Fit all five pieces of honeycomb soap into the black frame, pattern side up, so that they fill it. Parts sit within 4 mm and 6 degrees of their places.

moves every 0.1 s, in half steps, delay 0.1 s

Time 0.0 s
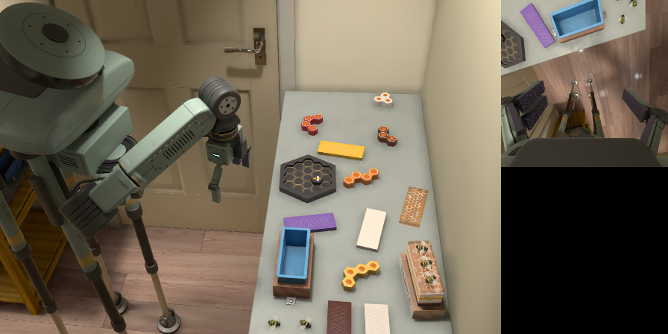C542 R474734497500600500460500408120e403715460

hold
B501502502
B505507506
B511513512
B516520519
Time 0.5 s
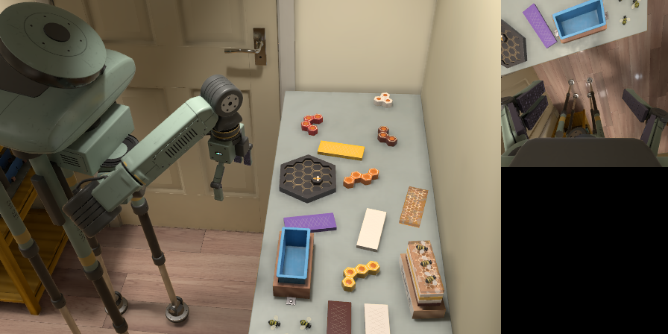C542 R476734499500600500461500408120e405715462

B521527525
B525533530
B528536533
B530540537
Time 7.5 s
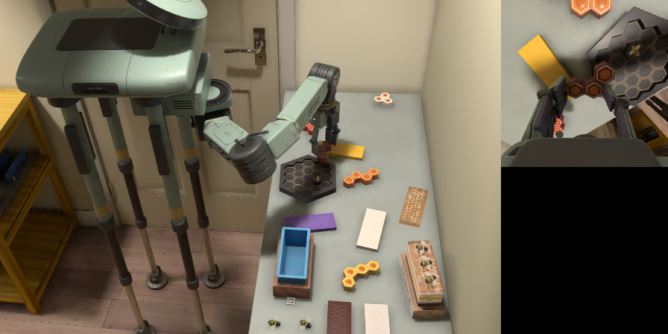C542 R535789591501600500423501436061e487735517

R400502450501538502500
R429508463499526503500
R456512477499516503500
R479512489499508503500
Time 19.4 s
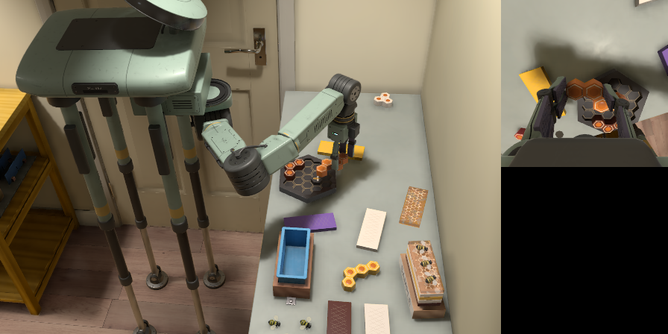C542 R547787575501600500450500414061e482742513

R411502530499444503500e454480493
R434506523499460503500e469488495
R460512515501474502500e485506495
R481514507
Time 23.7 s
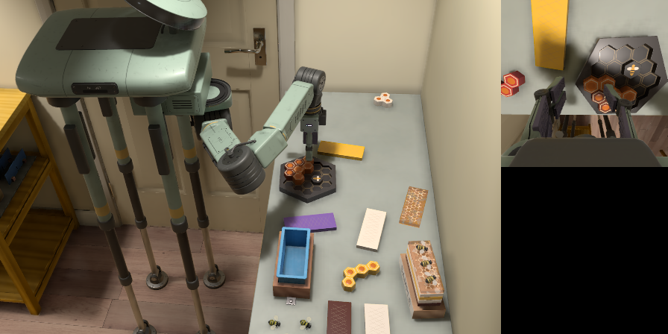C542 R528790592500600500487500401066e480739513

R518500615500516500524
R519500617502516499500e614482577
R520500614502516499526e614506581
R518500608503516501500e606518583
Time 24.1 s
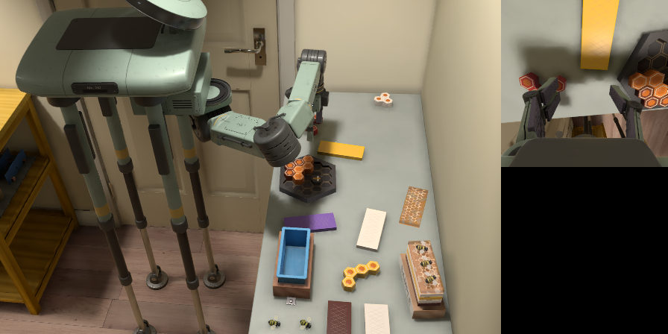C542 R532790616500600499475499403090e503731527

R515504596502514499514e581508577
R513518569502510499500e553502557
R509526542502506499500
R503524517
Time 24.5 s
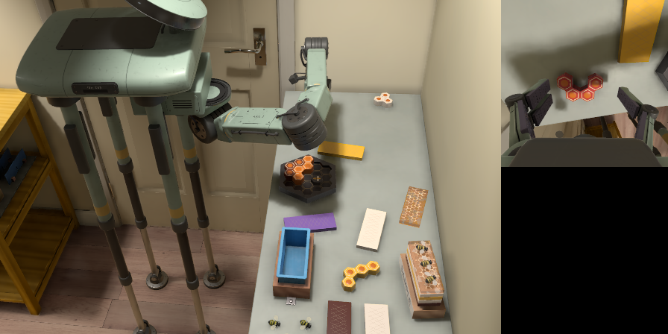C542 R535791632500600499467499405108e521732543

R500518504
hold
hold
R502502499
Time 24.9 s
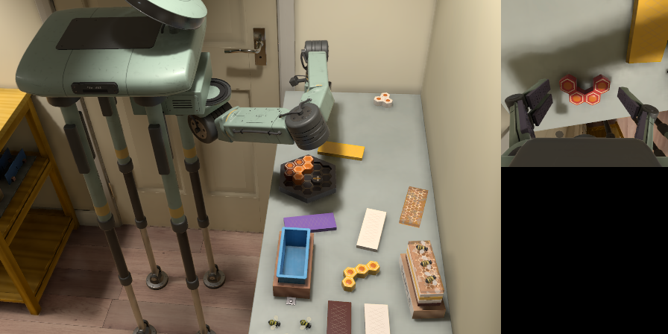C542 R535795635500600500466500406108e523733545

hold
hold
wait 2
R499504498
R499510498
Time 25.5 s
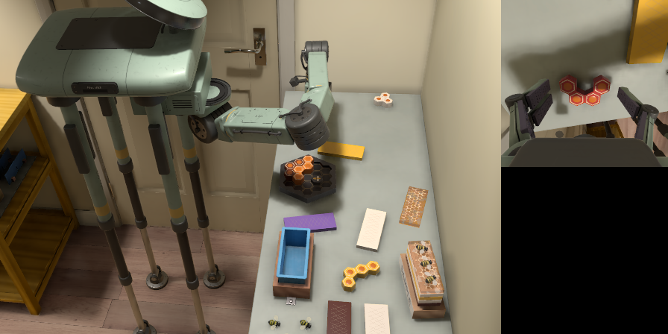C542 R535795634500600500466500406108e522734545

R500516500
R500518500
R500518500500502500482
R500512500
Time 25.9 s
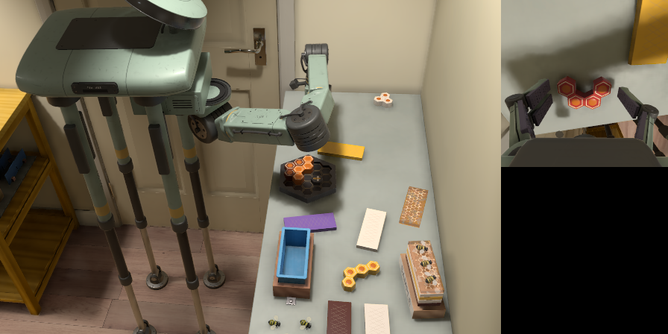C542 R535798634500600500466500406108e523735545

R500506500
R500504500
R500502500
R500502500500500500494
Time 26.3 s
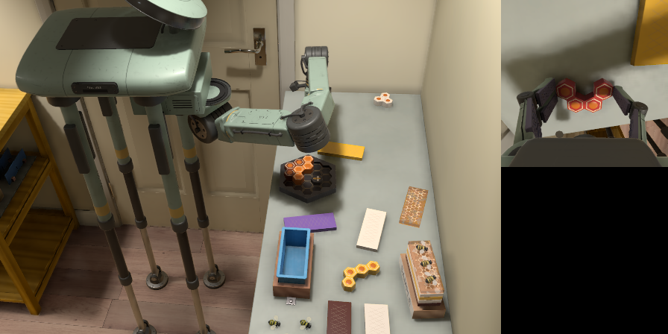C542 R535800634500600500466500406093e523735545

hold
hold
R500490500
R500478500
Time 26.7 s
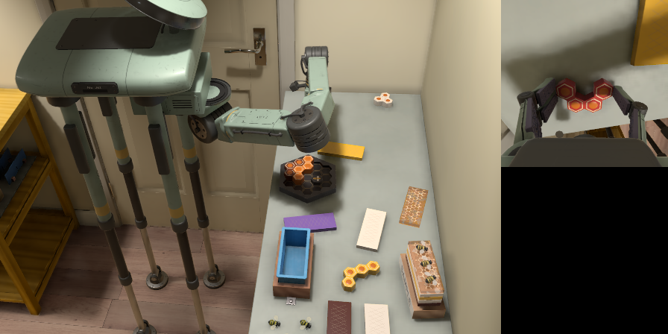C542 R535800634500600500466500406093e523735545

R501454497500504500500
R498440492500512500500e490492492
R496450481500530500500e489504486
R492472472499548503500e479496477
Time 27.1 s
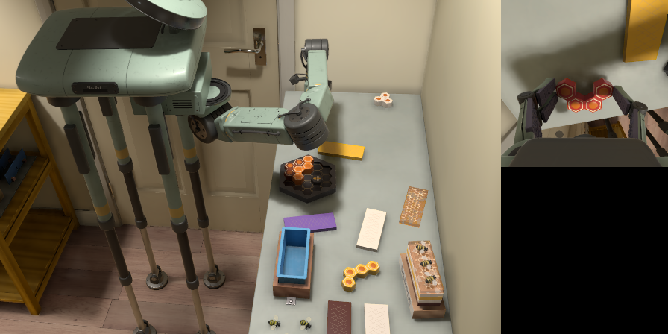C542 R535791634501600500462500408093e522733544

R491488461498564501500e464482468
R488496456500574500500e463496462
R488500456500574500500e468512458
R488500453501576502500e460502461
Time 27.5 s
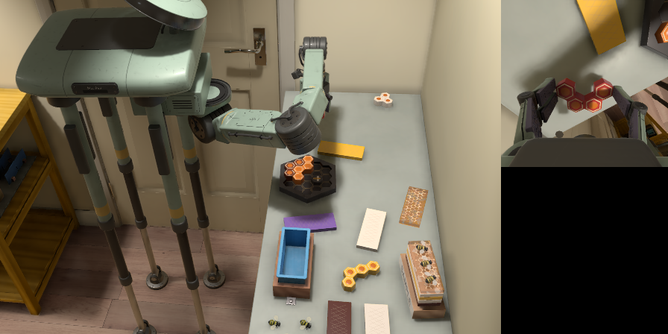C542 R533788626500600500427500432093e515732538

R488500453498576501500
R487500454500576500500e453494465
R488500456500576500500e461512465
R489500455500576500500e454502467
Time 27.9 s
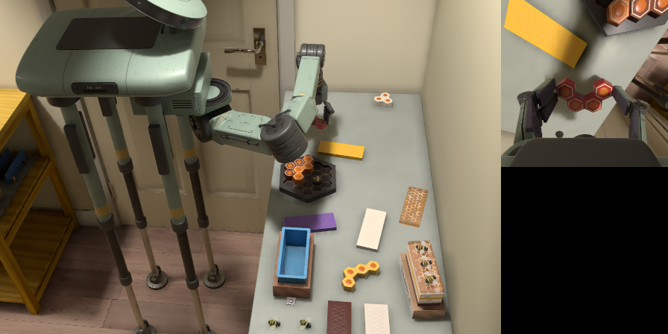C542 R530788617500600500402500481093e506731530

R489500455498576501500e448488471
R487498454500578500500e453506468
R488500456500576500500e454510469
R489500455500576500500
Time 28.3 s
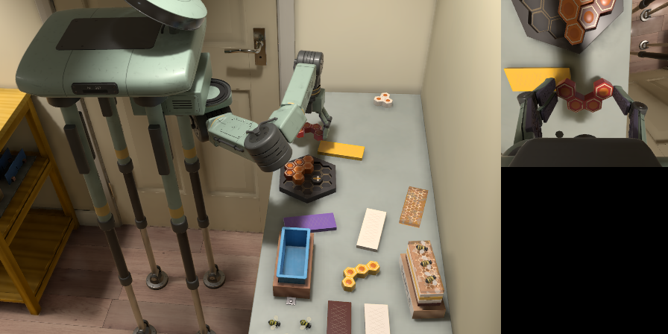C542 R528788607500600500407500536093e496732523

R488500453498576501500
R488500453500576500500e445506475
R488500456500576500500e452516475
R488500453500578500500
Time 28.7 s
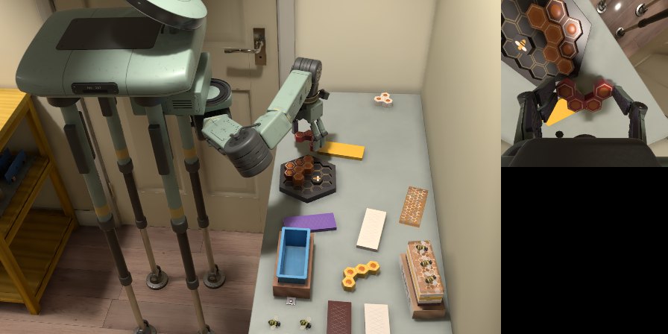C542 R525788597500600500440500580093e484731517

R487498454498576501500
R487500454500576500500e444506485
R489500455500574500500e450516483
R489500455500574500500e442498493
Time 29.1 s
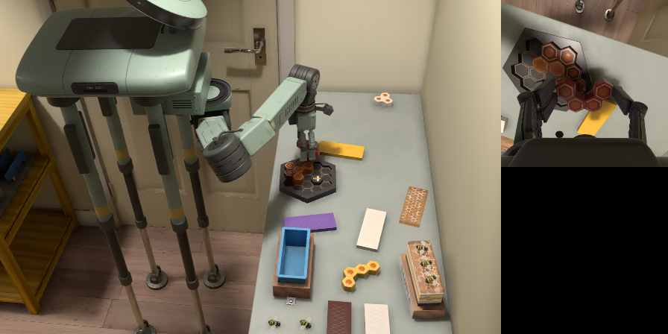C542 R523788589500600500485500599093e471732514

R487498454498578501500e436484499
R488500456498578501500e448506491
R489500455500574500500e449510493
R489500455500574500500e443494502
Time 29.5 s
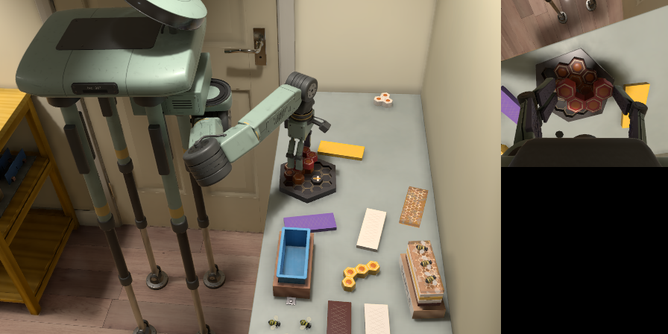C542 R520788578500600500546500589093e459732512

R489498458500572500500
R491500461500564500500e456496505
R494506471498546501500e477518493
R497512483498528501500e492522491
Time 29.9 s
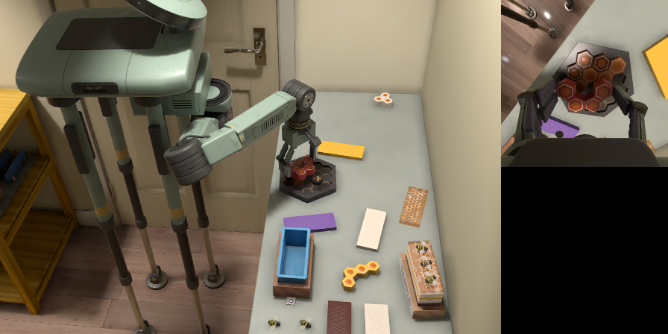C542 R518788569500600500584500554093e448731512

R499514494498514501500
R499510498
R500506500499500498500
R500504500
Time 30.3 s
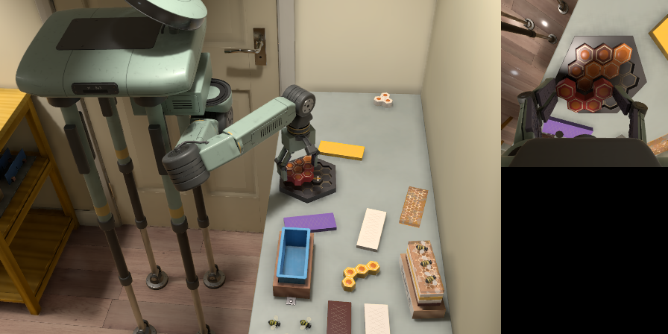C542 R517790567499600500591501542093e447734511

hold
hold
hold
R498502501
R499504503
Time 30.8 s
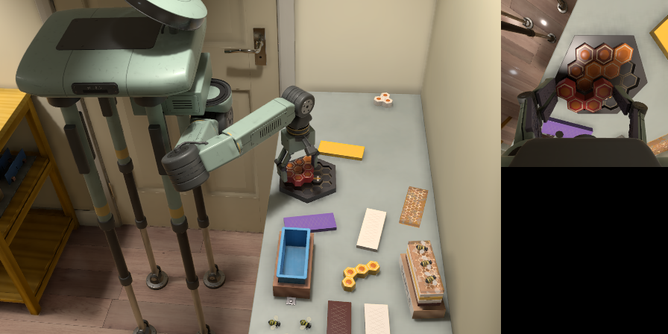C542 R517791567500600500590500543093e446734511

R499506503
R500508500
R500510500
R500512500
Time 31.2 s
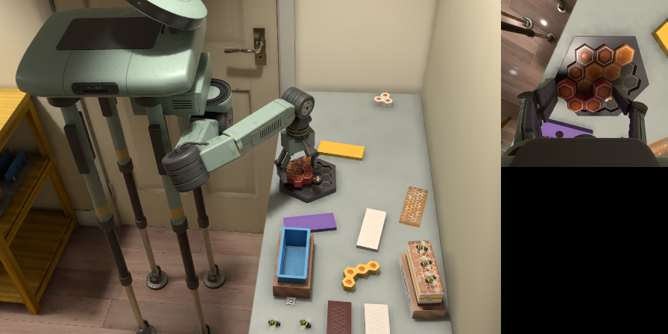C542 R517792567500600500590500543093e447735511

R500510500
R500510500
R500510500
R500510500
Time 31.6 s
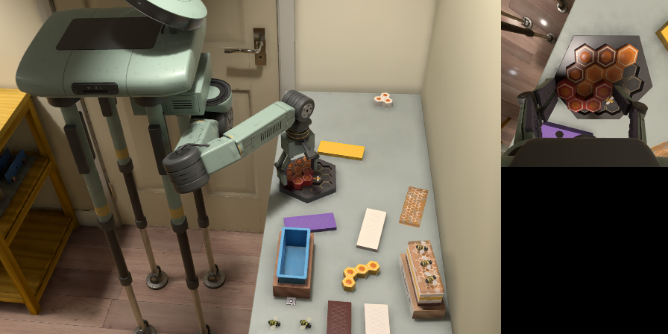C542 R517795567500600500590500543093e447735511

R500510500
R500510500
R500508500
hold
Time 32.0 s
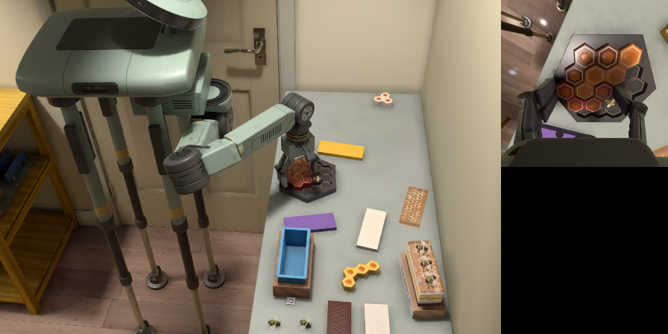C542 R517797567500600500590500543093e447736511

hold
R500502500501500502510
R500500500501500502505
R500492500
R501480502
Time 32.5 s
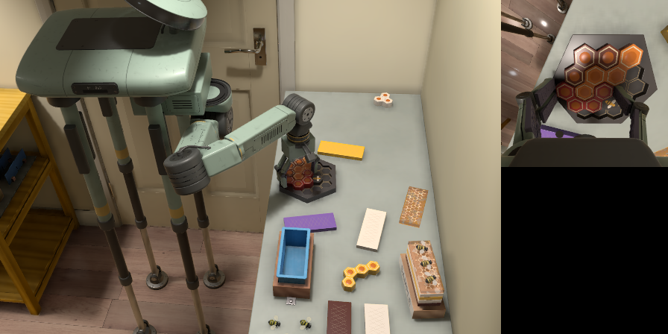C542 R517797567499600500590500543098e447737510

R508468509
R520464521499498498500
R539474546500496500500e571476506
R558488570500496500487e621500504
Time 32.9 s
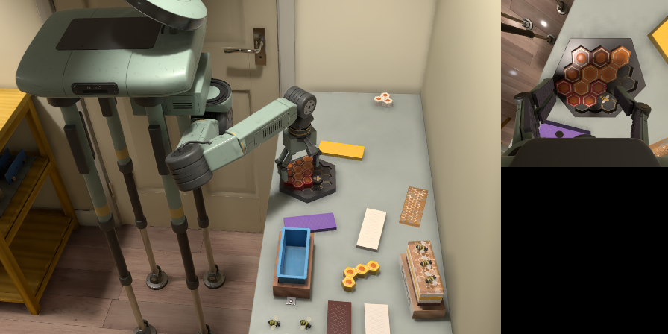C542 R519791569500600500590500543098e450733511

R573500587500494500500e645500516
R581502596502494499478e652500532
R583500599502494499500e644496546
R580500599502494499500e644520554
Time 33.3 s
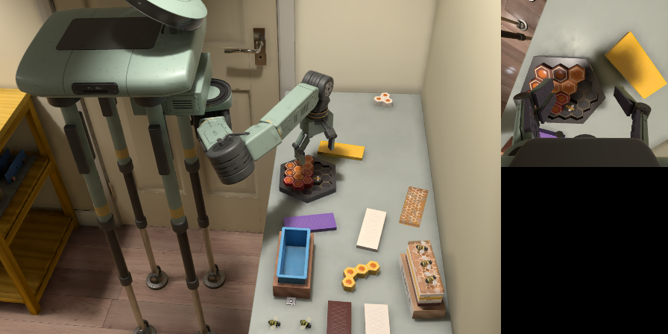C542 R534790586499600500589501547098e478732515

R582500598499494498500e635524561
R583500599501494497500
R582500598501494497500
R582500598501494497500
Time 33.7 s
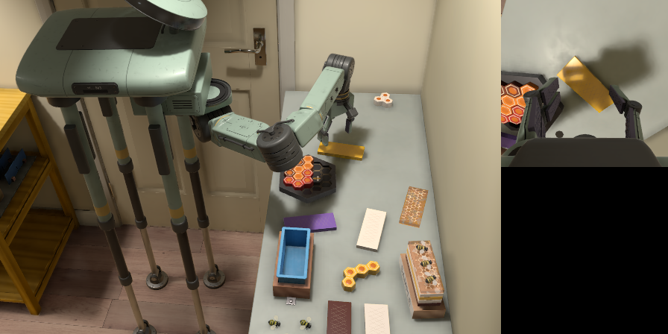C542 R551790607499600500586501550080e507734529

R585500598501494497500
R584500597502494499500
R582500598502494499500
R585500598501494497500
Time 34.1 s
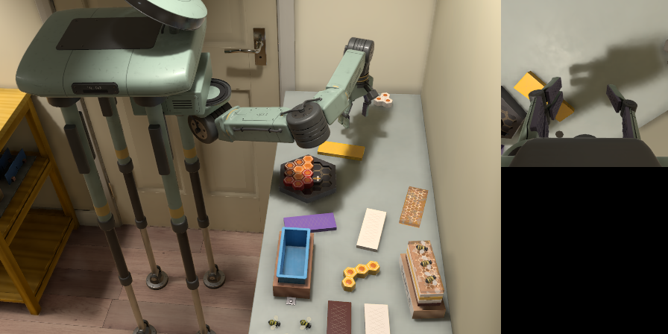C542 R568790628499600500584501554076e525733549

R584500597501494497500
R585500598501494497500
R579502593501494497500
R573502582
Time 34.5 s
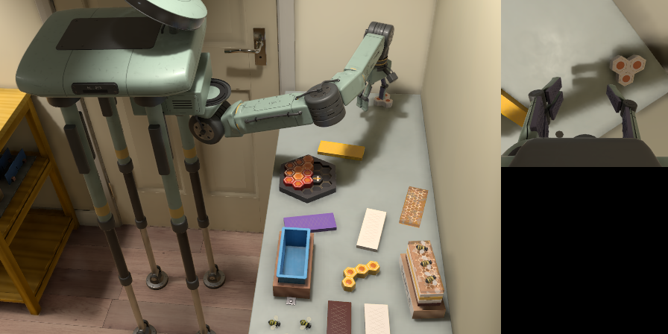C542 R583790646498600500582501557076e537736573

R554506559501496497500
R535512535
R518514515
R507510503
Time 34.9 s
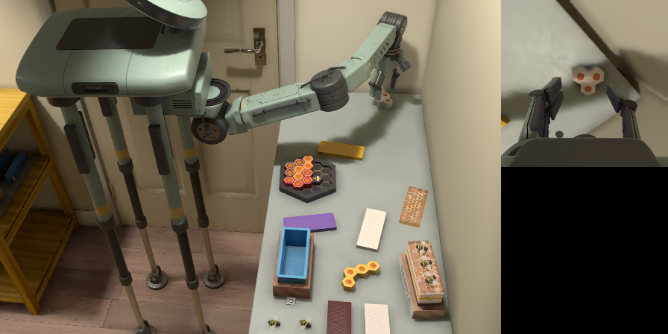C542 R596791662499600500580501560076e541739592

R502506499
R502504499
hold
hold
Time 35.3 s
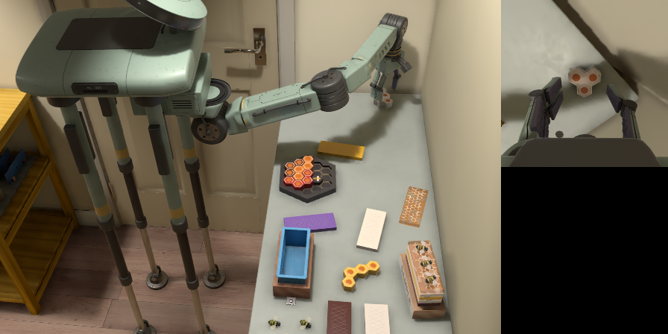C542 R597793663499600500580501560076e541740593

hold
R500502500
R500506500
R500512500
R500518500
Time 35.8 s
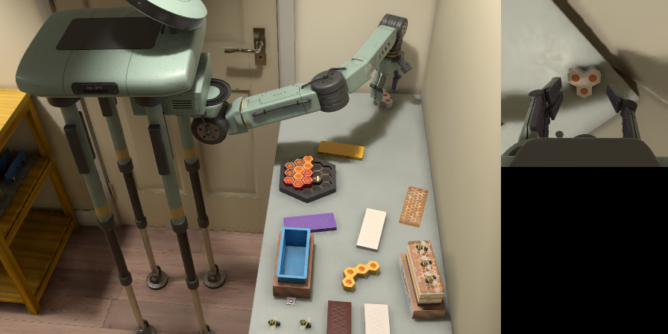C542 R597794663500600500580500560076e542740592

R500522500
R501522497502500499482
R501514497
R500506500
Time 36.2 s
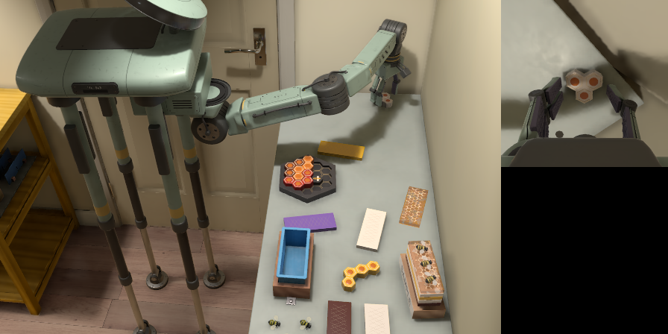C542 R597798663500600501580500560075e542742591

hold
R500502500
R500502500498500501494
hold
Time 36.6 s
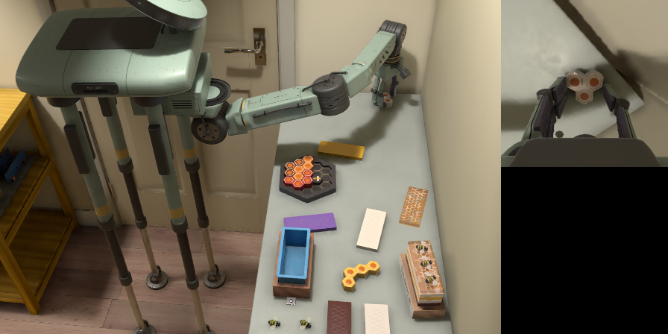C542 R597798663500600501580500560061e542742591

hold
R500492500
R499478498500500500500
R496454493500498500500
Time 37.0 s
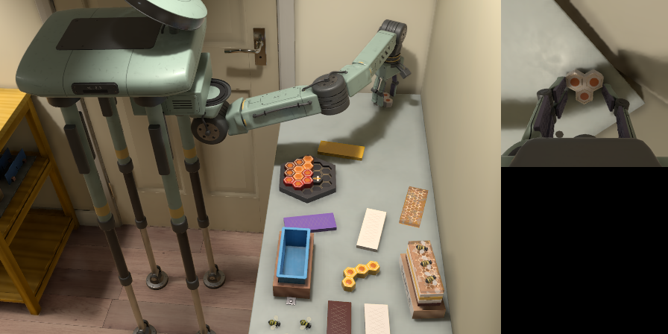C542 R597797663500600500580500560061e542742591

R488438484500496500500
R471446459500488500500e489476451
R455468436500482500500
R441488414500476500500
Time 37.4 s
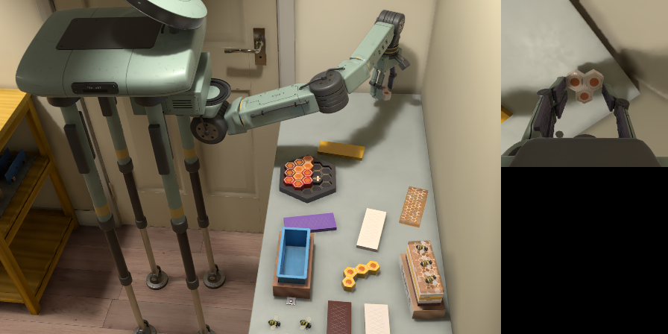C542 R593787657501600500576500565061e540737587

R431498404501472502500
R427500397499472503500
R428500399499472503500
R427502397499470503500
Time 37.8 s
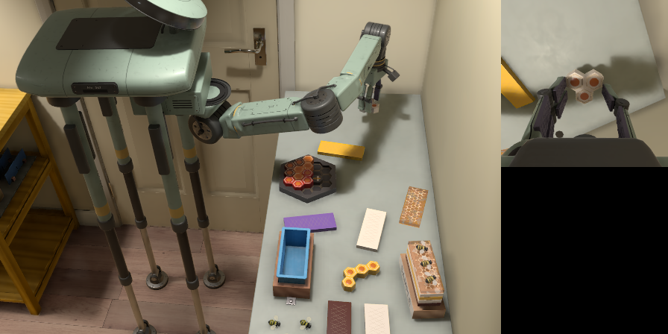C542 R579786637501600500562499578061e533735563

R428502399499472503500
R426502395499470503500e430514399
R425500398499470503500e426522404
R425500398499470503500e420526410
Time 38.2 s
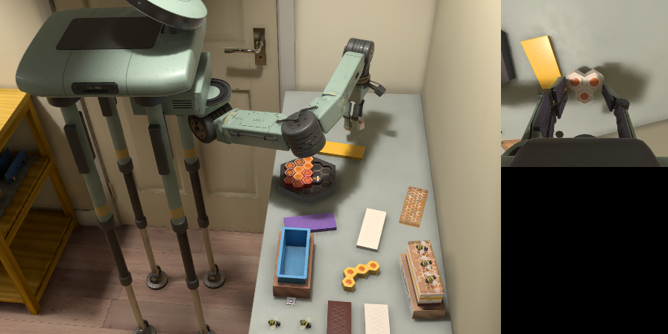C542 R563786616501600501544499590061e520736540

R427500397498472501500
R427500397498472501500
R427500397499470503500e385502429
R430502402499472503500e382500440
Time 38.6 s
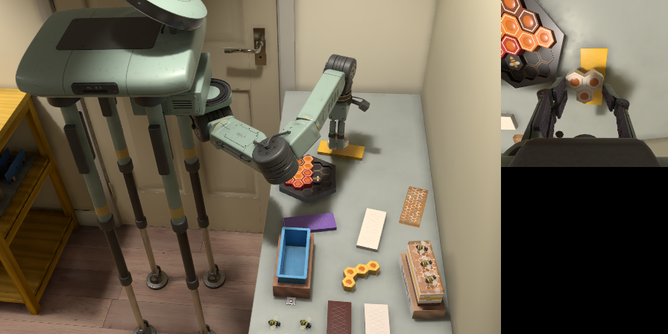C542 R548786595501600500525499597061e501741522

R437502414499476503500e397514452
R455506436499482503500e418508468
R473512463501488502500e443488487
R487512482e466486495
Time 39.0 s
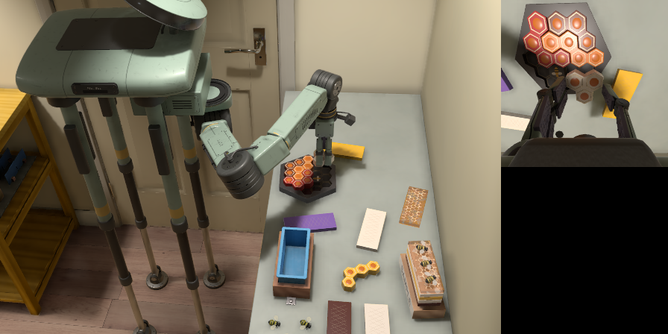C542 R537787579500600500510500600061e479742512

R496510493
R499508498
R500504500
R500502500
